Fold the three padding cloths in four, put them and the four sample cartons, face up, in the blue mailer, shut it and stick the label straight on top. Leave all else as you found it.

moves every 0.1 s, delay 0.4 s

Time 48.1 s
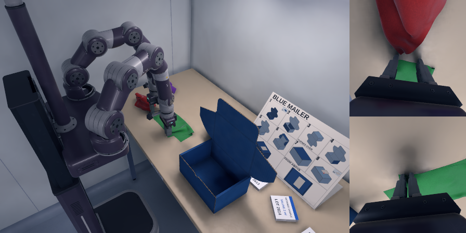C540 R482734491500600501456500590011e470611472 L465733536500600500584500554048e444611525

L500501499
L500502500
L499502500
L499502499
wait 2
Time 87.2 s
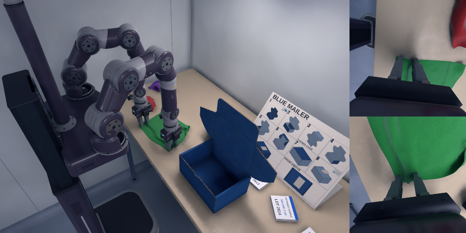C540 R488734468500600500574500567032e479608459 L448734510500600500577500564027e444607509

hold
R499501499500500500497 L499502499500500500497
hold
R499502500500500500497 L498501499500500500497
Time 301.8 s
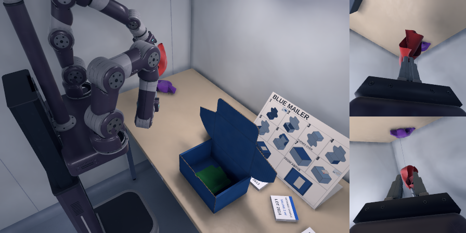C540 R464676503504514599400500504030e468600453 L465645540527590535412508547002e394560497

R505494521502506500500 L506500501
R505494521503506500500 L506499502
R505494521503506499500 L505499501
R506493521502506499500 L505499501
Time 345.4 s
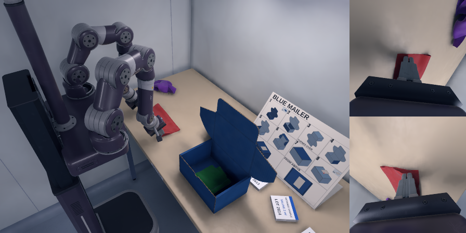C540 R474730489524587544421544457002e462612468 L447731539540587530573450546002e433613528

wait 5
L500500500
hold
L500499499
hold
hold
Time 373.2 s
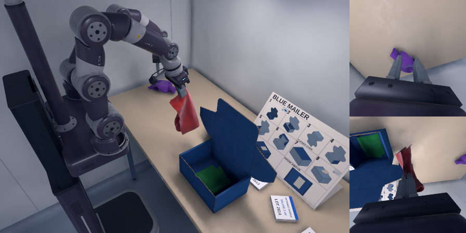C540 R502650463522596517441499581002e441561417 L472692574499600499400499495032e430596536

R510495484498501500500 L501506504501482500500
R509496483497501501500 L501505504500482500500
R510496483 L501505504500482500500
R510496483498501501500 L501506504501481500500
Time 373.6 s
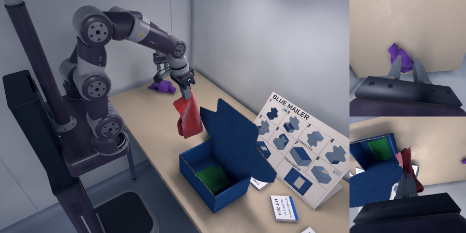C540 R506648455519597512445501583002e442561417 L473695577500600499406500467032e431599538

R510497483498501501500 L501506504501481500500
R510497483498500500500 L501506504500482500500
R510498483498500500500 L502505504500482500500
R510498482497501501500 L501506503500482500500
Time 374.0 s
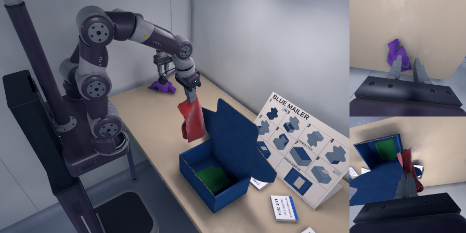C540 R511646448517598509445502584002e444561417 L474698579500600499419499442032e432602539

R510498482 L501506503501483500500
R508499486498501500500 L501505502501486500500
R505499490 L501503501500490500500
R502499494 L500501501500495500500
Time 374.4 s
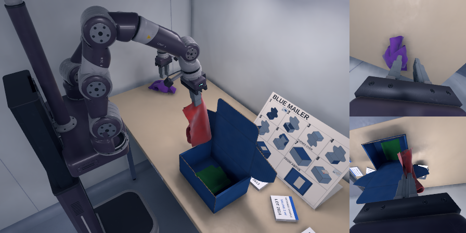C540 R515645441516598507445503584002e446561417 L474701581500600499439499421032e433605541

hold
hold
hold
hold
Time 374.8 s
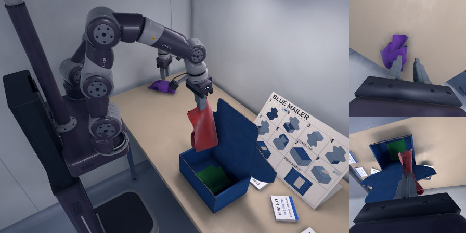C540 R519645435515599504446505584002e449561417 L475703582500600499458499409032e434608542

hold
L499499498
hold
hold
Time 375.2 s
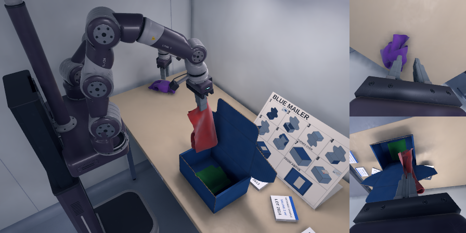C540 R519645434515599504446505584002e449561417 L475703582500600500459499409032e434608542

hold
hold
hold
hold
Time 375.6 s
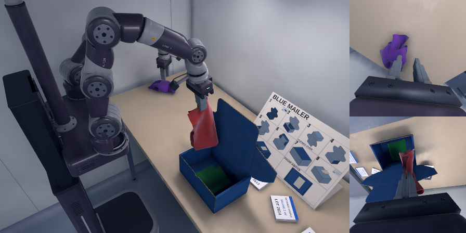C540 R519645434515599504446505584002e449561417 L475703582500600500459499409032e434608542

hold
hold
hold
hold
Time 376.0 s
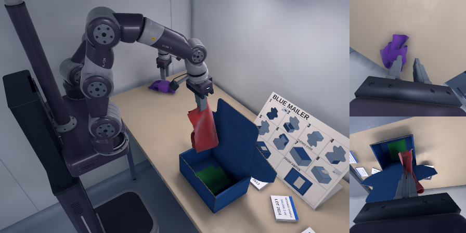C540 R519645434515599504446505584002e449561417 L475703582500600500459499409032e434608542

hold
hold
hold
hold
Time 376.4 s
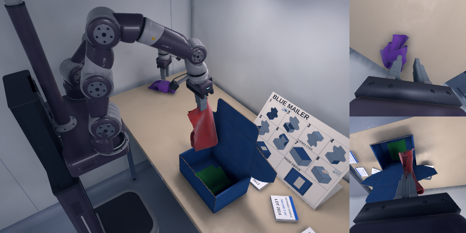C540 R519645434515599504446505584002e449561417 L475703582500600500459499409032e434608542

hold
hold
R499504499500500501500
R500510498499500502500
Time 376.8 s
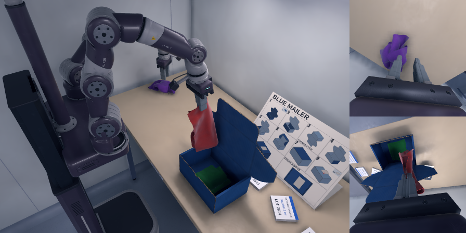C540 R519645434515599504446505584002e449561417 L475703582500600500459499409032e434608542

R502517497499500503500
R503521497499500504500
R503523497499500505500 L500499499
R502523496499500505500
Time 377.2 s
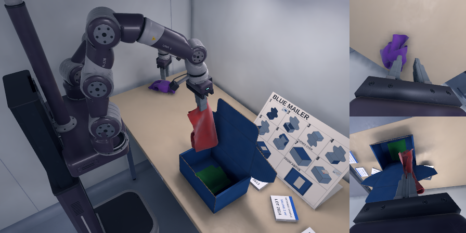C540 R519645434515599504446505584002e449562417 L475703582500600500459499409032e434608542

R502523496499500503500
R502523497499500502500
R501522497499500502500
R502522496499500502500
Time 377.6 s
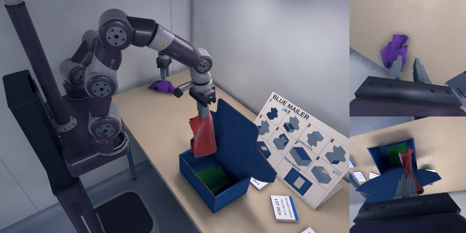C540 R520653434509600502446503584002e457564418 L475703582500600500459499409032e434608542

R502523495499500502500
R504521493500500502500
R507516488
R509512484
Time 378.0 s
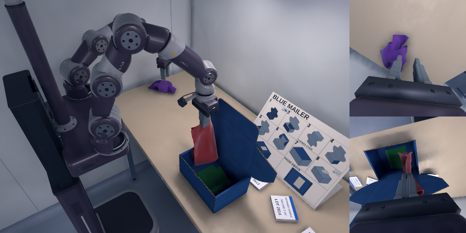C540 R522665432503600501446501584002e466567420 L475703582500600500459499409032e434608542

R511509481
R512507481
R512508481
R511508481
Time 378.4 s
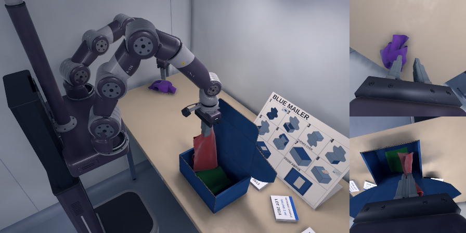C540 R524675429499600500446499584002e473572420 L476703582500600500459499409032e434608542

R511509481
R511510482
R511510482
R510511483
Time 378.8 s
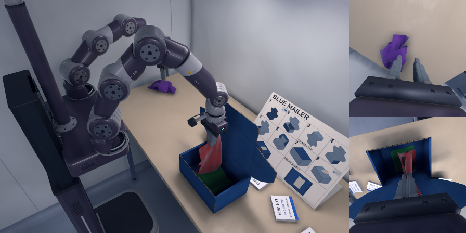C540 R530679421499600500446499584002e479575416 L475703582500600500459499409032e434608542

R510513483
R510514484
R508516486
R507518488
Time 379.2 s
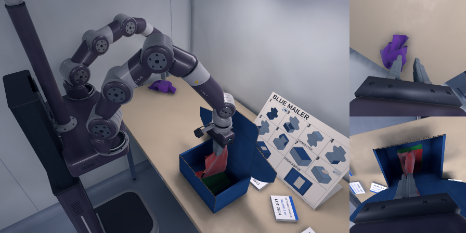C540 R535683412499600500446499584002e485579413 L475703582500600500459499409032e434608542

R506519489
R504519491
R503516494
R501512496
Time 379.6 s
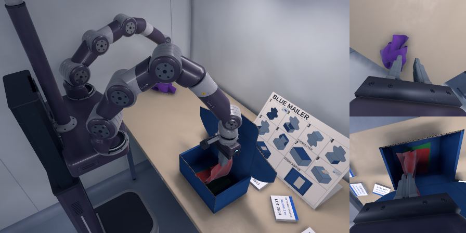C540 R539690405499600500446499584002e490584409 L476703582500600500459499409032e434608542

hold
R499500500
hold
hold
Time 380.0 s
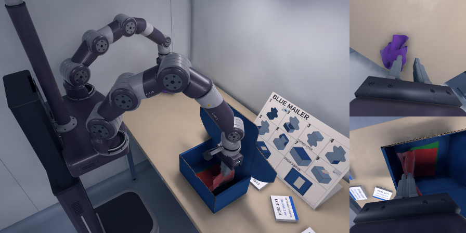C540 R542699401499600500446499584002e495591406 L476703582499600500459499409032e434608542

hold
hold
hold
hold
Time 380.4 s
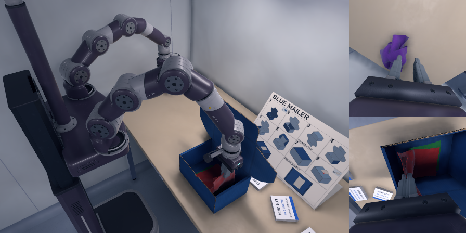C540 R542701401500600500446500584002e496592406 L475703582499600500459499409032e434608542

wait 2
R497501503499500499500
R495503507498501499500
R494505512498501498500
R492507515498501498500
R491508515497501498500e503499513 Le501502500
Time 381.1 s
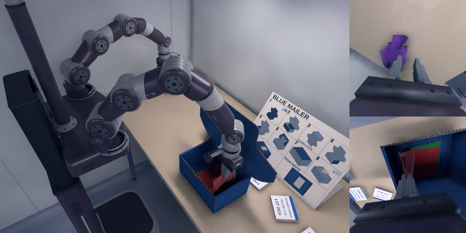C540 R542701401500600500446500584002e496592406 L476703582499600500459499409032e434608542

R491508515497501498500
R492509515498501498500
R492510514498501498500
R492510514497501498500
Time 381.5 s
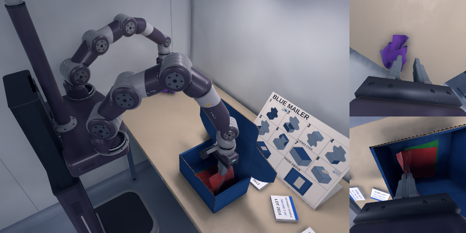C540 R540704407502600496447505585002e496592410 L475703582499600500459499409032e434608542

R492510514497501498500
R492511513498501498500
R493512512498501498500
R494513512497501498500
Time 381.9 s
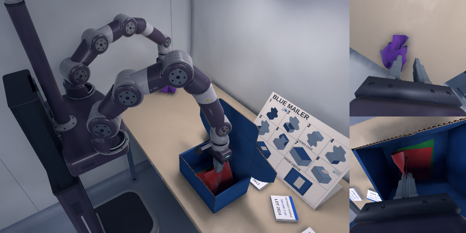C540 R537708413505600492448510585002e497592416 L476703582499600500459499409032e434608542

R494514511497501498500
R494515510498501498500
R494515509498501498500
R494516508498501499500
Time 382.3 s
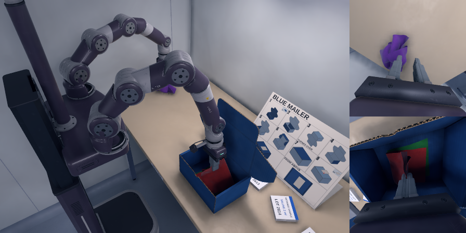C540 R534714419507599487450515585002e498595421 L475703582499600500459499409032e434608542

R495516506499501499500
R497514504499501499500
R498509503
R498504501
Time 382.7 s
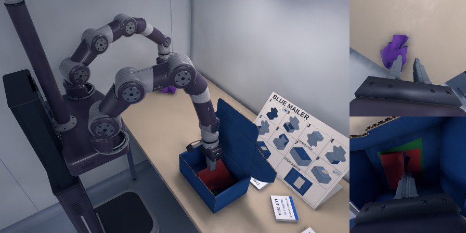C540 R532720424509598484452519585002e498601427 L475703582499600500459499409032e434608542

hold
hold
hold
R499499500500500500511
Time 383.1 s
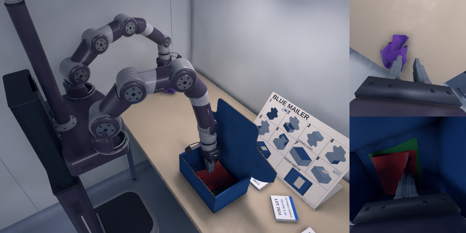C540 R531727426510598482453521586002e499606430 L476703582499600500459499409032e434608542

hold
hold
hold
hold
hold
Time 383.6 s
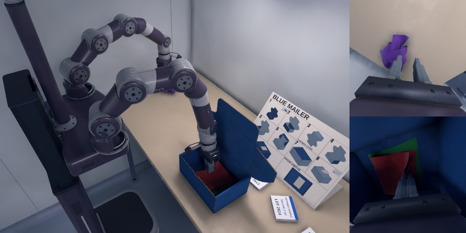C540 R531727426510598482453521586013e499607430 L475703582500600500459499409032e434608542

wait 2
R499494500
R498488501
R497482503
R496478504
R496476505
R496476505
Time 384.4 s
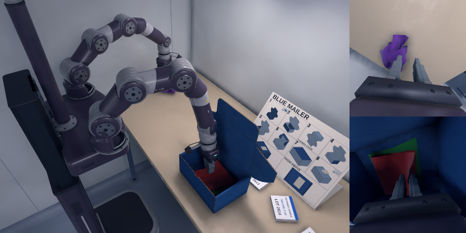C540 R531726426510598482453521586013e499606430 L476703582499600500459499409032e434608542

R495476506501500501500
R494476506502499502500
R493477506503498502500
R492477505504498502500
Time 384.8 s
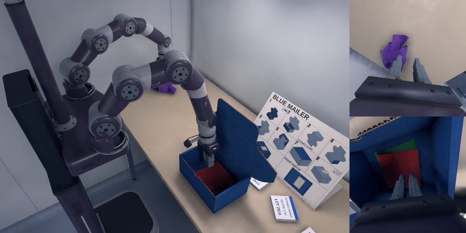C540 R530717428510598482453521586013e495598431 L475703582499600500459499409032e434608542

R492476505504498502500e484486494
R492476505504497503500e483487494
R490477504504497503500e485486495
R490478504503498503500e488485496
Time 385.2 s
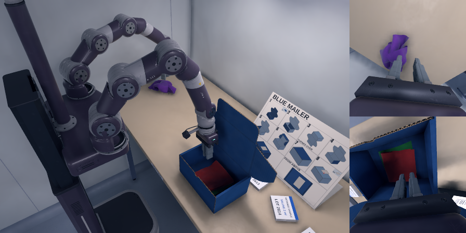C540 R528707431509598485451518586013e490589430 L475703582499600499459499409032e434608542

R492482503502499502500e490489497
R494487502502499502500e493492497
R496493500
hold
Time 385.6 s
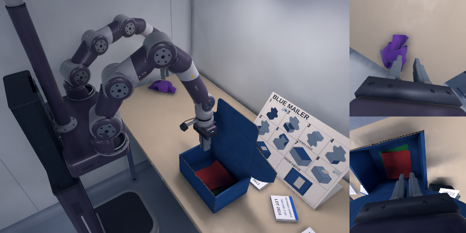C540 R524696434506599491447511584013e483582427 L475703582499600500459499409032e434608542

hold
hold
hold
hold
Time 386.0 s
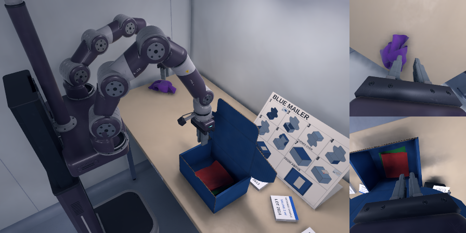C540 R522691435504600494446507584013e479578426 L475703582500600499459499409032e434608542

hold
R500499499
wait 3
L501500499500503500492
L504502499500507499500
L506506499500512499500
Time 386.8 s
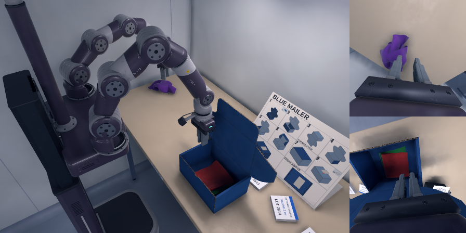C540 R522691435504600494446507584013e479578426 L475703582500600500459499409032e434608542

L508509499501515500500
L508512499501516500500
L508515499500516499500
L507517499500516499500
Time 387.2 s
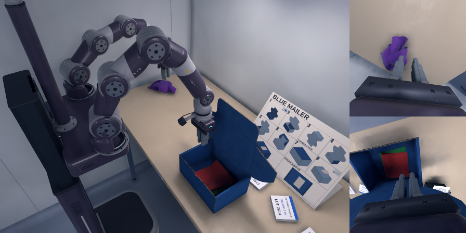C540 R522691435504600494446507584013e479578426 L477704582500600499452500412024e434609542

L507519499500516499500
L506523499500515500500
L505525499500512500500
L504521500501509499500
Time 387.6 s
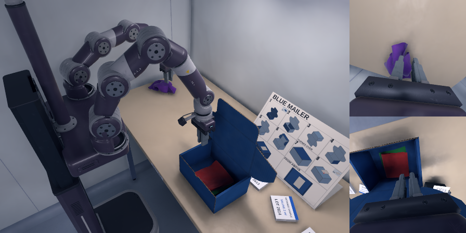C540 R522691434504600494446507584013e479578426 L481711582500600500432500427024e437615542

L502515500501506499500
L501507500
hold
L499499499
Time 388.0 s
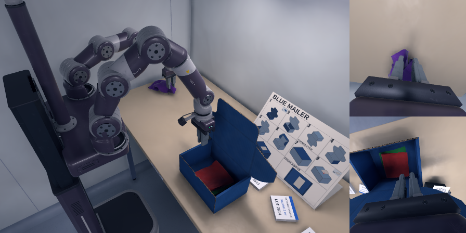C540 R522691435504600494446507584013e479578426 L484721581500600500418500443024e440625543

hold
hold
L499501499501500501500
L500503499503500502500
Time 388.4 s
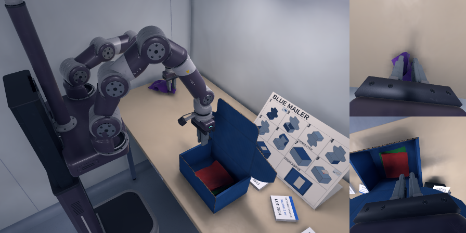C540 R522691435504600494446507584013e479578426 L485724582500600500416500446024e441628543

L500506499506500504500
L499509499507500505500
L498511500507500505500
L499511501507500505500
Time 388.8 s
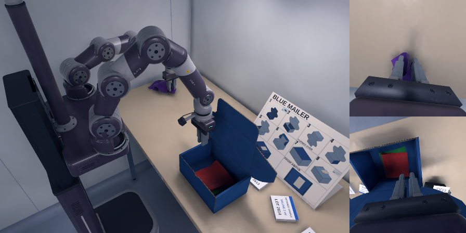C540 R522691435504600494446507584013e479578426 L484725581500600501416500446024e441628543

L499509501506500504500
L498506501505500502500
L498503500503500501500
hold
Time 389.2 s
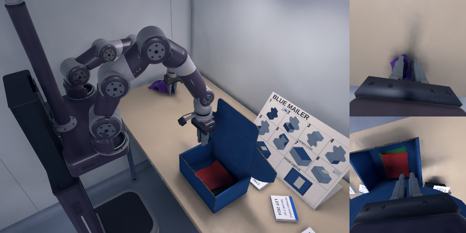C540 R522691434504600494446507584013e479578426 L484729582492599512416500446024e444632540

hold
hold
L499499500500500500490
L499499500500500500490
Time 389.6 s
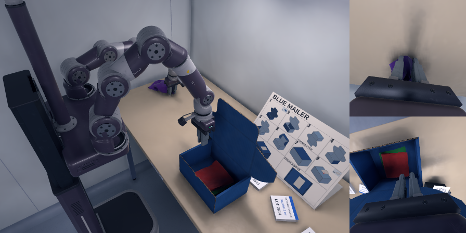C540 R522691434504600494446507584013e479578426 L484732582489598517416500445024e446635539

L499499499500500500493
L499499499500500500493
L499499500500500500495
hold
hold
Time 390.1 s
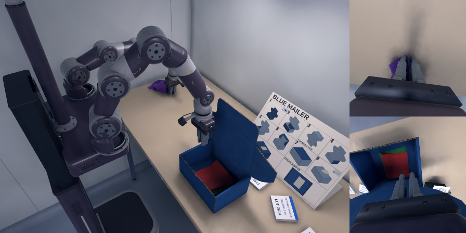C540 R522691434504600494446507584013e479578426 L484732582489598517416500445014e446635539

L499499499
hold
hold
hold
